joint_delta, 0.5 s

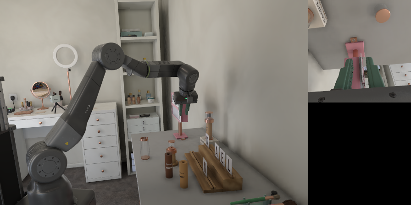R joints -42 44 49 25 77 -68, 528 467 185, -13 43 -90, -96 -29 0, 22. Torso joints 312. Base. Camera 552 -657 457, -15 97 -19, 99 14 -5

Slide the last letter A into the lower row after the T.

R617485542517520392500 B500500500
